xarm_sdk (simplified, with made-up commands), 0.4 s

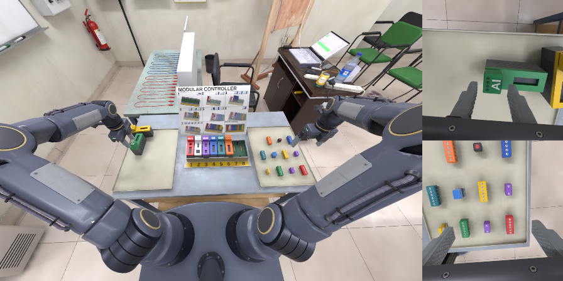R 400 -465 181, 0 0 -100, 0 -100 0, 110. L 486 407 125, 0 0 -100, 100 -5 0, 42. Base. Head -2 54. Camera 45 -3 729, 58 -2 -81, -4 -100 0
right.set_servo_cartesian([400.1, -464.7, 180.6, 180.0, 0.1, 0.0])
right.set_gripper_position(850)
left.set_servo_cartesian([485.6, 406.8, 125.0, 179.9, 0.0, 87.4])
left.set_gripper_position(328)
base.move(0.0, 0.0, 0.0)
head.move(-2.2, 54.4)

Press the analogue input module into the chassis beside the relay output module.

right.set_servo_cartesian([400.0, -464.7, 180.6, 180.0, 0.1, 0.0])
left.set_servo_cartesian([485.5, 405.6, 114.5, 179.9, 0.0, 87.3])
